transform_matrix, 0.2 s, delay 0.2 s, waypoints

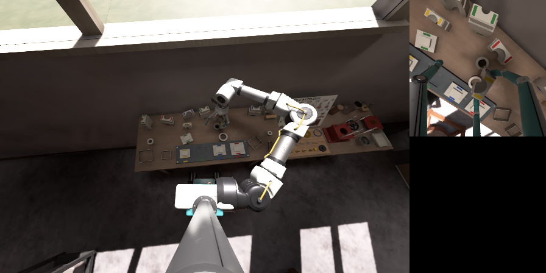R 502 -105 188, 0 0 -100, 25 -97 0, 112, tips 0 -101 198, 39 19 202, -39 18 202. Base. Camera 47 -8 1060, 36 1 -93, 1 -100 0
matrix: 0.969 0.246 0.001 0.502 0.246 -0.969 -0.004 -0.105 0.000 0.004 -1.000 0.188; gripper: 0.112; thumb: 0.000 -0.101 0.198; index: 0.039 0.019 0.202; middle: -0.039 0.018 0.202
base: 0.000 0.000 0.000

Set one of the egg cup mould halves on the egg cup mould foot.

matrix: 0.964 -0.267 -0.004 0.439 -0.267 -0.964 -0.004 -0.028 -0.002 0.005 -1.000 0.177; gripper: 0.097; index: 0.022 0.016 0.200; middle: -0.022 0.014 0.200
